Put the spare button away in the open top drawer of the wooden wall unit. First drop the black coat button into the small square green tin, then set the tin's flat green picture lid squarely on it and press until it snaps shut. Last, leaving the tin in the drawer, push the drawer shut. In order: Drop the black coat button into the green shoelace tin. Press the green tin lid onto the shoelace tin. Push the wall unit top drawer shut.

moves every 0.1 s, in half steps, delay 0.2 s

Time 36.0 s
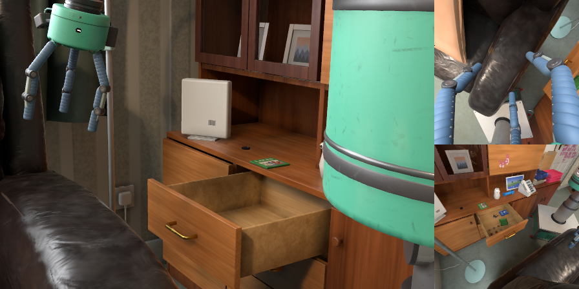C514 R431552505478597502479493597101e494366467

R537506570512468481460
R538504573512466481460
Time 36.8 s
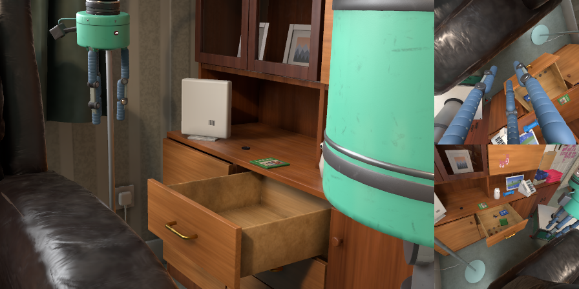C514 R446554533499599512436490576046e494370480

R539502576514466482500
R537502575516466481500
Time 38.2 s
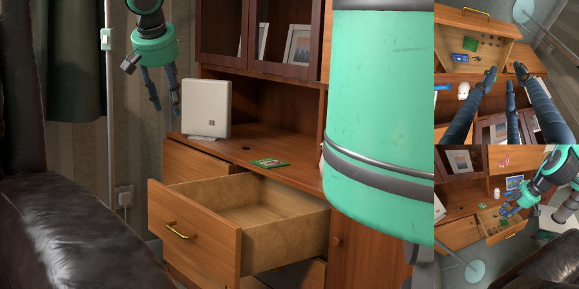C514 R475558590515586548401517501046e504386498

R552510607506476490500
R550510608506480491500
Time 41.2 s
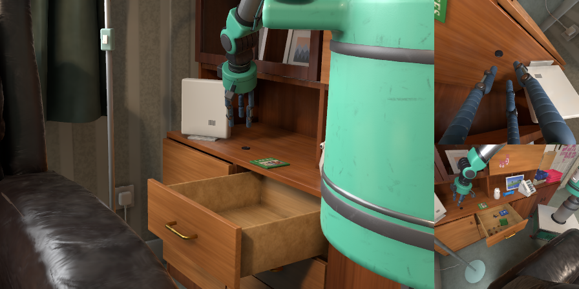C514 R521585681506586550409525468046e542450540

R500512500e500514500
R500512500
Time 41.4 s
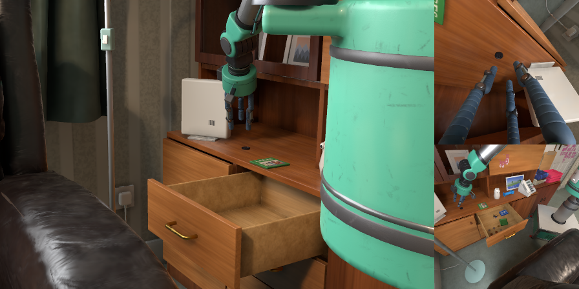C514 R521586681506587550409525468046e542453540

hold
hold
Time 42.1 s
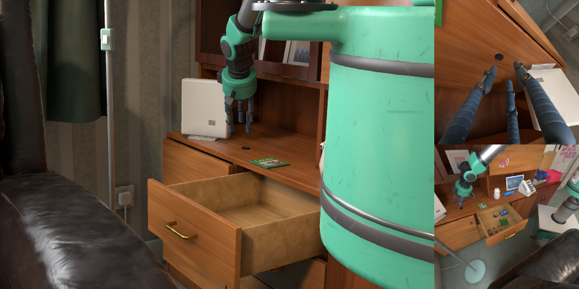C514 R521588681506587550409525468046e542455540

Re500502500
R500502500
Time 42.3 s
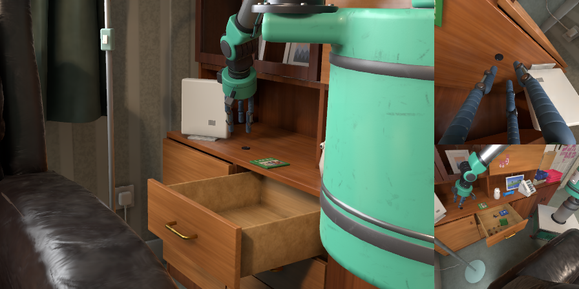C514 R521588681506587550409525468046e542455540

hold
hold
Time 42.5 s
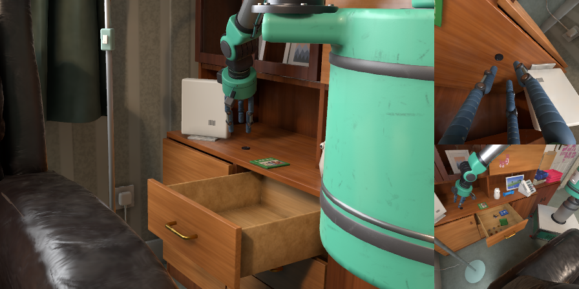C514 R521588681506586550409525468046e542455540

hold
hold
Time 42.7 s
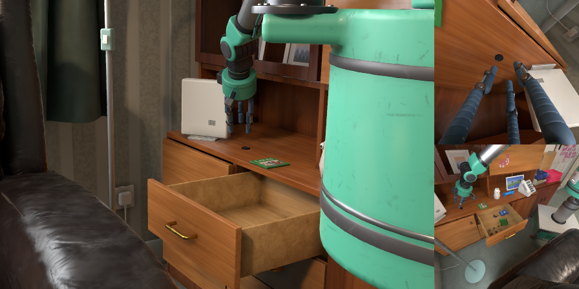C514 R521589681506587550409525468046e542455540

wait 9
R507510505
R513522511
R517538517
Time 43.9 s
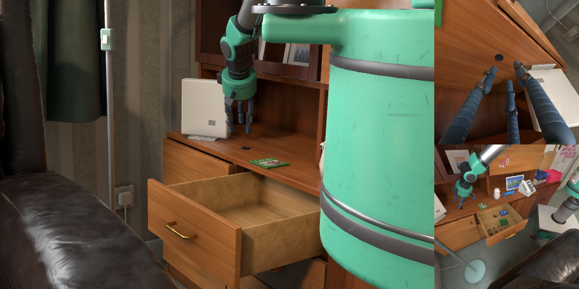C514 R521589681506587550409525468046e542455540

R517540522
R519544518
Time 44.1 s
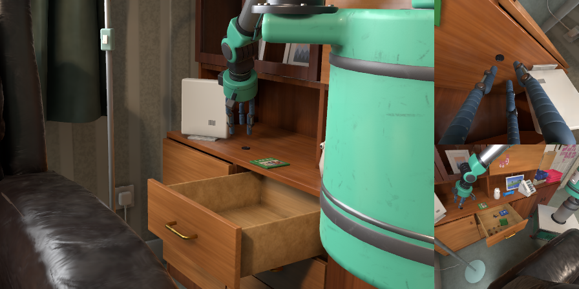C514 R522591682506587550409525468046e543459540

R516542515
R509530510
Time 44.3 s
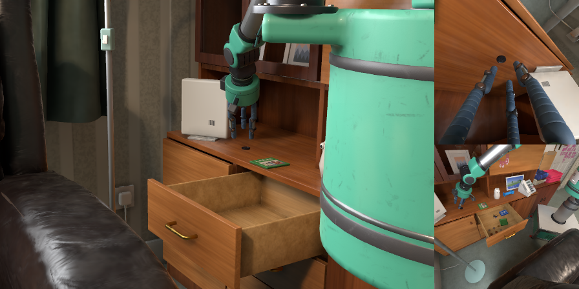C514 R524596685506587549409525468046e545470540

R504520506
R502514501
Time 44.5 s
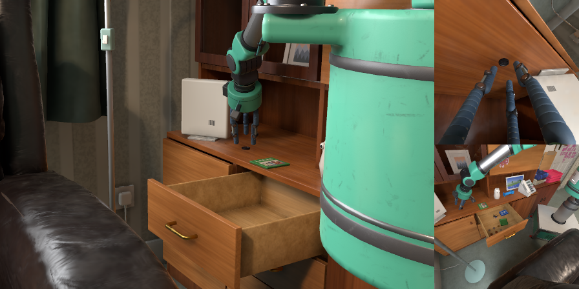C514 R525600685506587549409525468046e545474540

R500512500500498500500
R500508500
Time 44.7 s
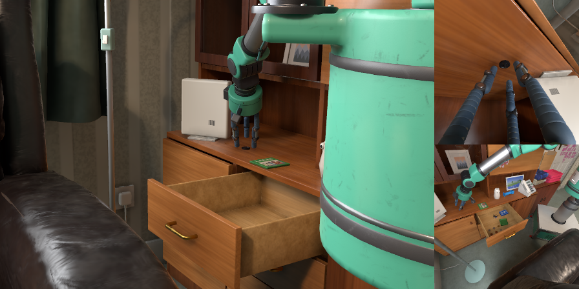C514 R526602686506587549409525468046e546478539

hold
hold
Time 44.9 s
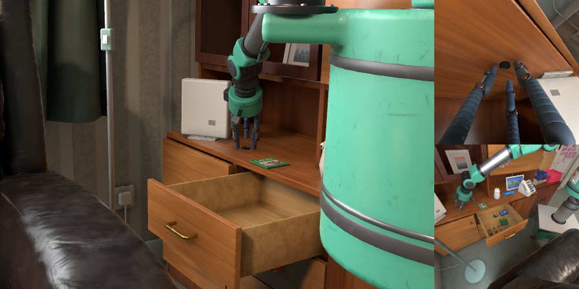C514 R526603686506587550409525468046e546479539

R500508500502500501490
R500508500502500501490
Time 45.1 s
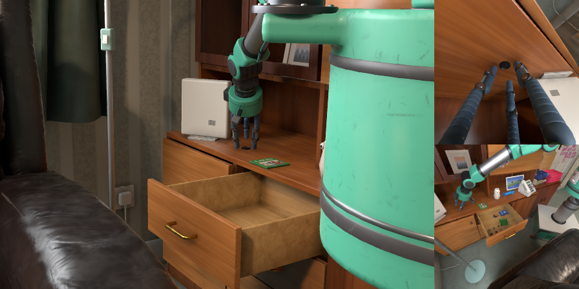C514 R526603686506587549409525467046e546480539

R500508500500500500490
hold
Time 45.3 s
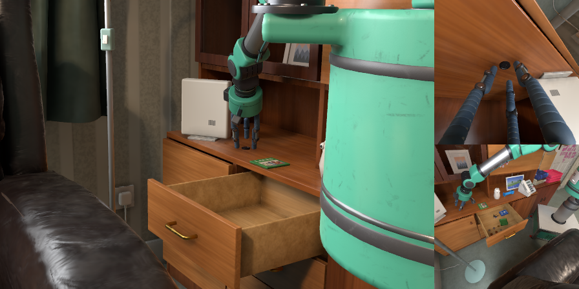C514 R526603686506587550409525468046e546479539

hold
R499506502502500501464
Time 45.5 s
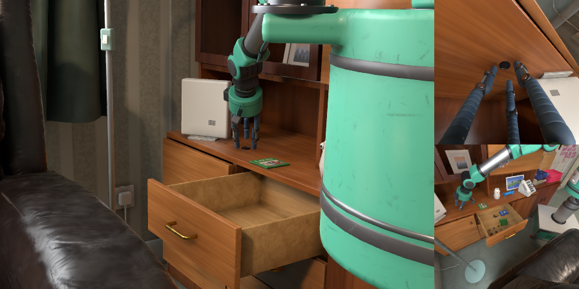C514 R526603686506587549409525467039e546479539

hold
hold
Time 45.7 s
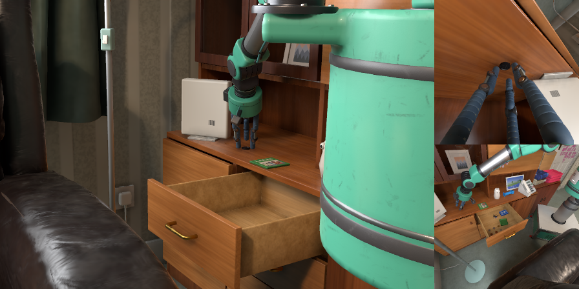C514 R526603686506587549409525468030e546480539

hold
hold
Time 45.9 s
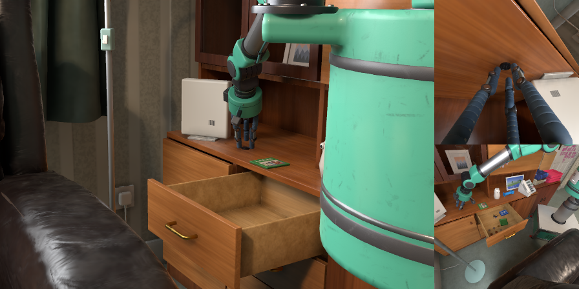C514 R526603686506587549409525468029e546480539

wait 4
R500496496
R497478490
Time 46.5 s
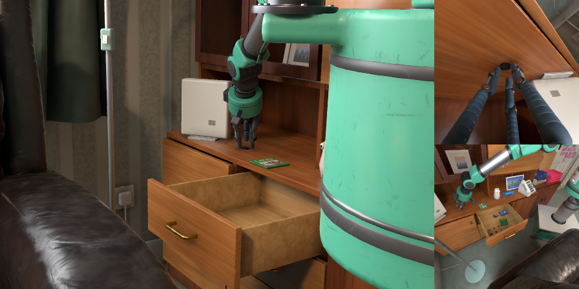C514 R526603686506587550409525468029e546480539

R493464484
R491456479
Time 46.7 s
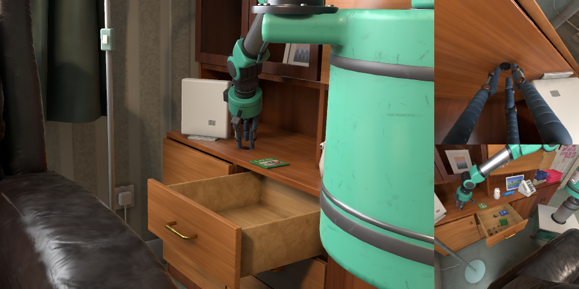C514 R526602685506586550409525468029e545476540

R492472477
hold
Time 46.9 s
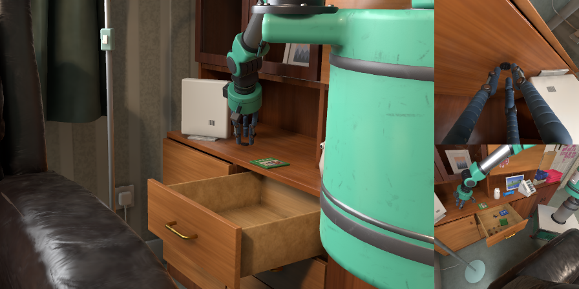C514 R525598684506586550409525468029e544467540

hold
hold
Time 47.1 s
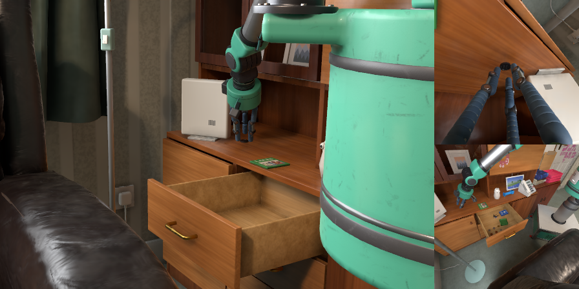C514 R524596682506586550409525468029e544464540

hold
hold
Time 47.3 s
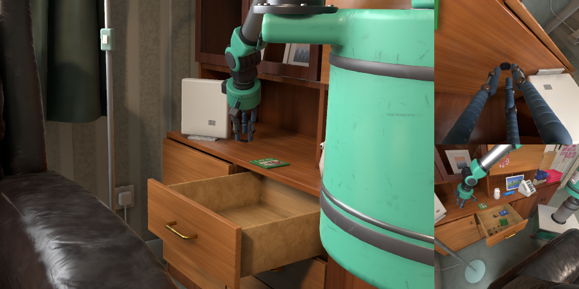C514 R524596682506587549409525468029e544464540

R485496490502500501500
R470492477506504500500
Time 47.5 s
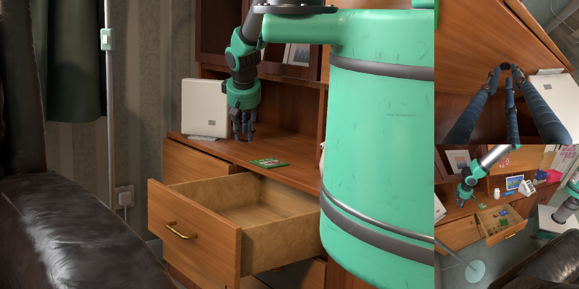C514 R524596682506587550409525468029e544464540

R454488454510508497500
R451490433510512497500
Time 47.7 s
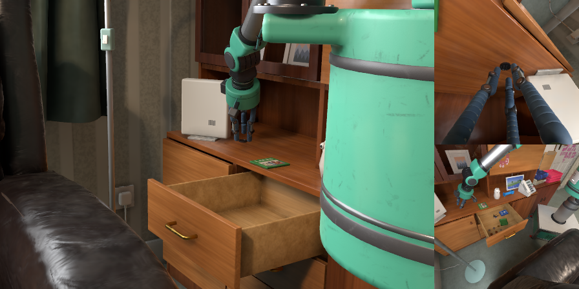C514 R522596681506586550408525468029e543463540

R464494417510514497500
R483498407507516498500
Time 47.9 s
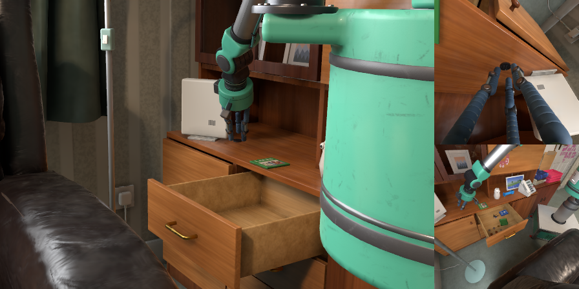C514 R517595676508584554408527472029e540457539

R501504399505518498500
R512506393503518497500
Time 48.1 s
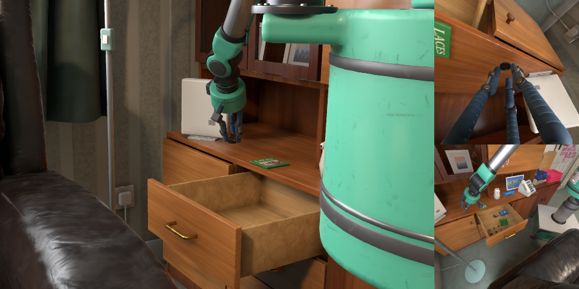C514 R514594667512582556407528478029e535449536

R518510389503518497500
R520510390503520497500
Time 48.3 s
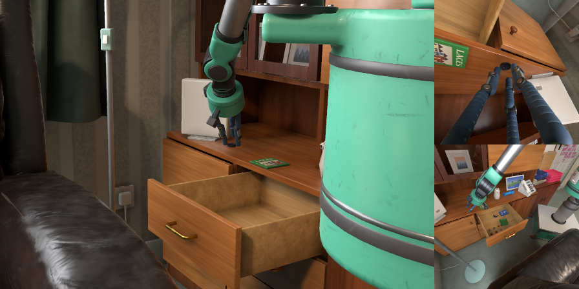C514 R514595656515581557406529484029e532444532

R520508390503520497500
R520510390503520497500
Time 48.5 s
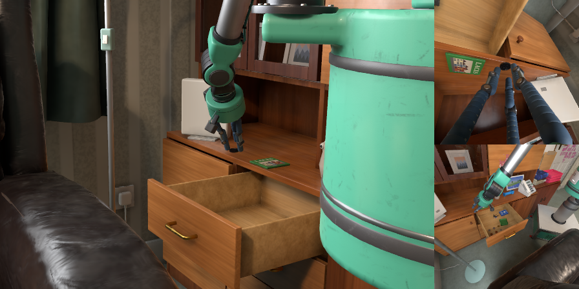C514 R516596645519580557405530490029e531439527

R521510388504520495500
R520510390504520495500
